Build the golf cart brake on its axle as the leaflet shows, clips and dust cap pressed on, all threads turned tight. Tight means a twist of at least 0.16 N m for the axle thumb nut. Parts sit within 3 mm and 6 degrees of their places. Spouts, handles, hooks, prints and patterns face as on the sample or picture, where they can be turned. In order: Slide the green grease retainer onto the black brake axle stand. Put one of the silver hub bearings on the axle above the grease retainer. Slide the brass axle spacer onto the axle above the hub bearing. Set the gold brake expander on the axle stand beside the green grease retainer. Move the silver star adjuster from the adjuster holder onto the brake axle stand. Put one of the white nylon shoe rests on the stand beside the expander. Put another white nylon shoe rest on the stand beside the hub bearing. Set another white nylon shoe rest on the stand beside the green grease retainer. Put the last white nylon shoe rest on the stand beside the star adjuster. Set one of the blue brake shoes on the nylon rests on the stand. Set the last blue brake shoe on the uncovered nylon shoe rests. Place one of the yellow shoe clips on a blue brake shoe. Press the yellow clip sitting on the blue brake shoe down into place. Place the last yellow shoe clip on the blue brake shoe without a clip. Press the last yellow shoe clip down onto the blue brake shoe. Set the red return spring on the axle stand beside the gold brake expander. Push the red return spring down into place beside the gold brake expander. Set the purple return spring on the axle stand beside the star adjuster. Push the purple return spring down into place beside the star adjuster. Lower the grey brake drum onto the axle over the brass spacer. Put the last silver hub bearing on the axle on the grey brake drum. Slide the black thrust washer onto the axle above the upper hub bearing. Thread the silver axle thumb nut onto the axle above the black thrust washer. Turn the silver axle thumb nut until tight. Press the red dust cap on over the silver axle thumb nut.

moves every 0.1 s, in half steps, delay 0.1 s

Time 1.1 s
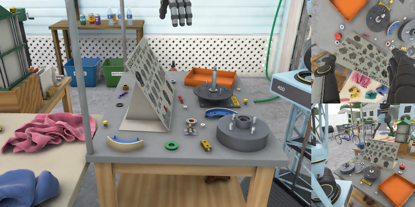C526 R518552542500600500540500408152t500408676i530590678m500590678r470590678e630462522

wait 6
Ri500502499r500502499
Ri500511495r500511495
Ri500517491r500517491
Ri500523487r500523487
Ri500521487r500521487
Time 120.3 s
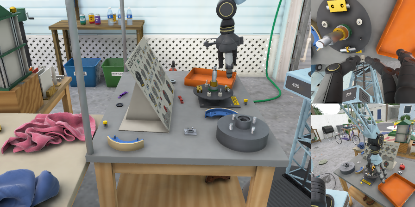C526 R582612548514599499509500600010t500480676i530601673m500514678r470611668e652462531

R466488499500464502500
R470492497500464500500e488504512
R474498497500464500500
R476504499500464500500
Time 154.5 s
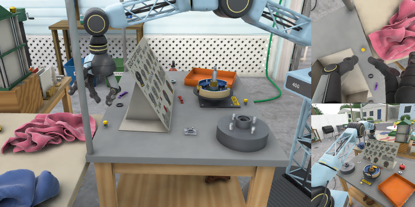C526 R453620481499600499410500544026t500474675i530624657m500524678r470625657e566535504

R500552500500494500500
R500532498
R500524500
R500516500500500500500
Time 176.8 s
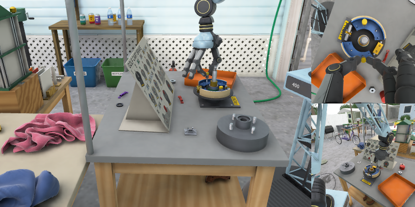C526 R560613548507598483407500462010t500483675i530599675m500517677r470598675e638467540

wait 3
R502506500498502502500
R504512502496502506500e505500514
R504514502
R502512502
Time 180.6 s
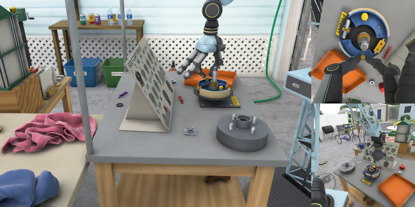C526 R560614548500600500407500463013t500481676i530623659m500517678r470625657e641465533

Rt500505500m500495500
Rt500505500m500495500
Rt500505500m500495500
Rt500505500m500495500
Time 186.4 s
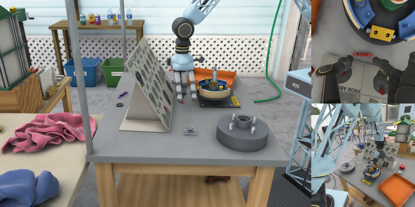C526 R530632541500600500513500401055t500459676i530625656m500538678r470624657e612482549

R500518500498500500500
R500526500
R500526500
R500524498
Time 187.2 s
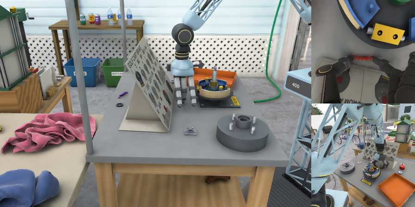C526 R530638541500600499513499401055t500459676i530625656m500538678r470624657e609485551

R500502500t500502500m500501501
Rt500505500
hold
Rt500506500
Rt500506499m500501500
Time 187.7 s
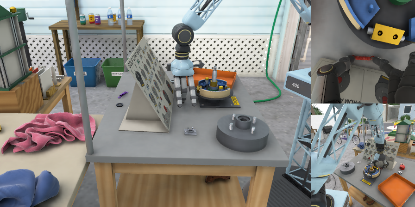C526 R530638541500600499513499401051t500464676i530625656m500538678r470624657e609485551

Rt500506499
Rt500503499i500499501m500496500
Rt500506499i500495505m500490499r500497502
Rt500510497i500493506m500484497r500493506
Ri500493506m500485497r500492507
R500500500i500492506r500492506
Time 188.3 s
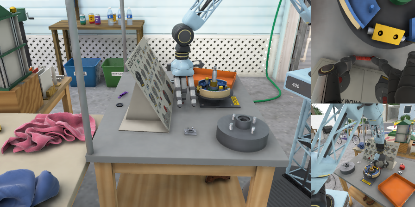C526 R530639541500600499513499401044t500467676i530620661m500534677r470620661e609485551

R500492500t500511498i500492506m500487498r500492506
R500482500i500492506r500492506
R500470498i500492505r500492505
R500458498i500492505m500486497r500492505
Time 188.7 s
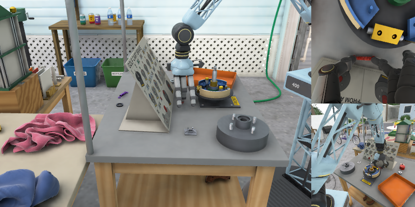C526 R530636541500600499513499401044t500467676i530612668m500534678r470612668e611484550

R502438498t500510497i500492505r500496502
R502418494i500492505r500495503
R506418488r500495503
R507430486500502500500
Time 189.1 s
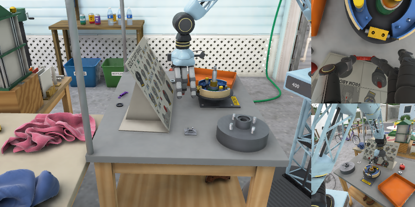C526 R530622540500600499513499401043t500467676i530602673m500534678r470604672e619477547

R506454488500516500500
R504474488500530500500
R504486488500538498500
R504488490500540498500
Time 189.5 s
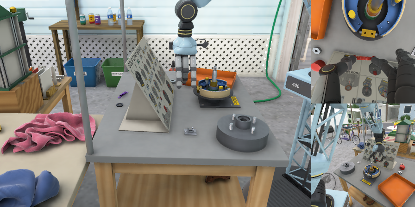C526 R532614537499600500498500400043t500467676i530600675m500534678r470601674e624474543

R506488488500538500500
R509492486500538500500
R509492484500538500500
R509494484500538500500
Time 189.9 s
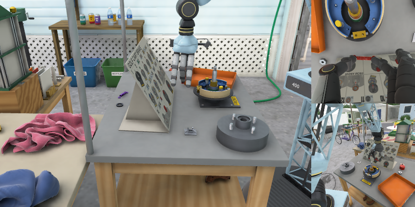C526 R533611535500600500470500405043t500467676i530600675m500534678r470601674e626472538

R511494484500538500500
R513496486500540500500
R514496489500540500500
R514494491500538498500
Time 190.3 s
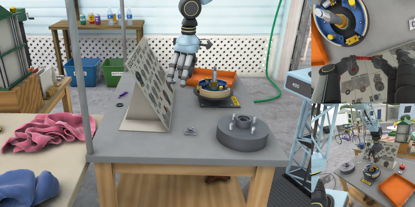C526 R535610532499600500444499417043t500467676i530600675m500534678r470601674e628470534

R512494494500538498500
R512496496500538500500
R514496497500538500500
R514496499500538500500
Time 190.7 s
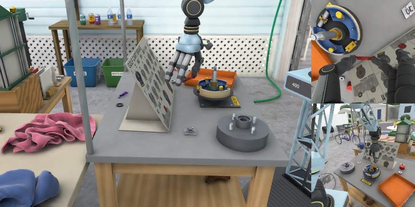C526 R538609530500600500423500437043t500467676i530600675m500534678r470601674e630469531

R512496500500538500500
R512496500500540500500
R512494500500540500500
R514496501500538500500
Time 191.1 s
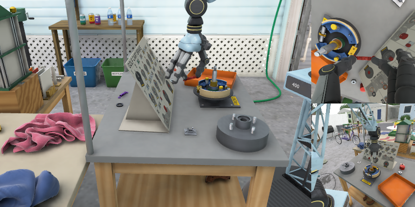C526 R541608530499600500408499462043t500467676i530600675m500534678r470601674e632468529

R514496503500538500500
R514494503500538500500
R514494503500538498500
R514496505500538498500
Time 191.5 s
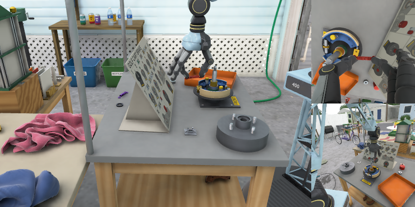C526 R544607531499600500401499489043t500467676i530600675m500534678r470601674e635466527

R514496507500540500500
R514496505500540500500
R516496505500538500500
R514496505500538500500
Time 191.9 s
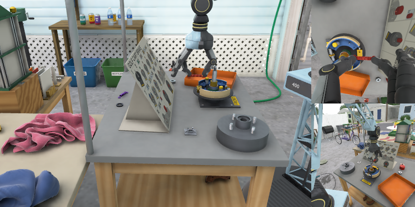C526 R547607532500600500402500518043t500467676i530600675m500534678r470601674e637465525

R514496505500538500500
R514498507500538500500
R512500504500538500500
R512500504500538500500
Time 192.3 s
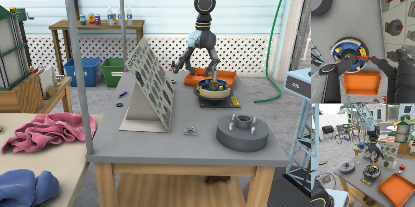C526 R550606533500600500411500545043t500467676i530600675m500534678r470601674e640464524

R510500504500538500500
R510500504500540500500
R510502504500540498500
R510502502500538498500
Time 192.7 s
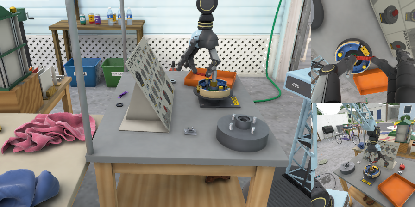C526 R552606534500600500428500569043t500467676i530600675m500534678r470601674e641464523

R510504504500538500500
R510504502500538500500
R508506502500538500500e502500502
R506508502500538500500e500500502
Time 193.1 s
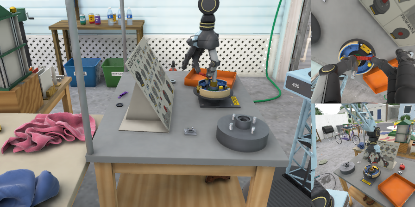C526 R554607535500600499450500587043t500467676i530600675m500534678r470601674e641464522

R506508504500540500500e498500500
R506508500500540500500
R504510500500538500500
R502512502502538500500
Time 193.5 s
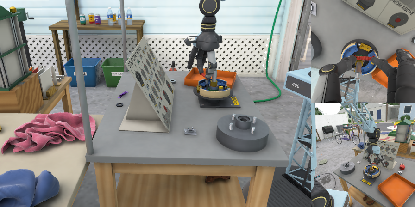C526 R555609535500600499477501597043t500467676i530600675m500534678r470601674e641464522

R502514502502538500500
R502516500500534500500
R502518500500520500500
R500518500
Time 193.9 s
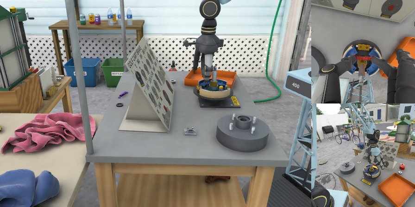C526 R555612535500600500503500600043t500467676i530600675m500534678r470601674e639465521

R498516498500500500500
R500512500
R500508500
hold
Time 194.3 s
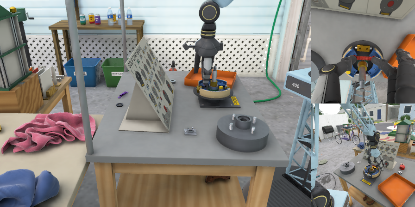C526 R555615535500600500504500600043t500467676i530600675m500534678r470601674e636465521

hold
hold
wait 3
R500508498500502500500
R498514494500504498500
